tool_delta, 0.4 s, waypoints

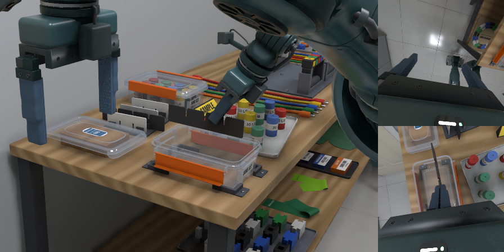R 70 350 958, -45 86 25, 48 0 87, 2. L -126 213 563, 0 100 0, 50 0 86, 110. Base. Camera 1213, 1 36 93, 100 -4 0

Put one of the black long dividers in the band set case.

R486489493499500501499 L500500500 B500500500
